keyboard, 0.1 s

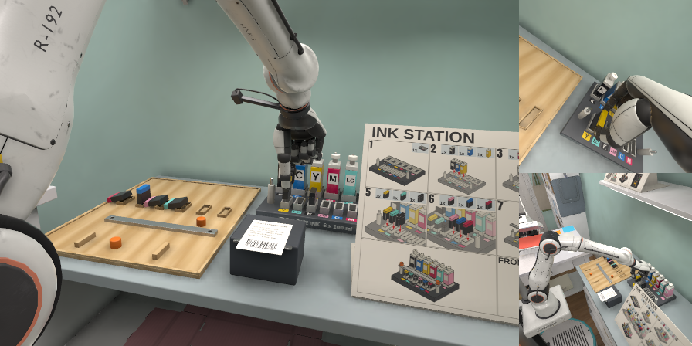R 79 249 798, 1 100 0, 28 0 96, 24, tips 21 34 177, 22 94 178, 9 64 89, -15 61 79, -31 59 72. Base. Camera 347, 1 28 96, 100 -2 0

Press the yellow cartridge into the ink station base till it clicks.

> d1 f2 w2 x16 thumb 1 9 -3 index 1 -9 -3 middle 0 -1 1 ring 0 -1 1 little 0 -1 1
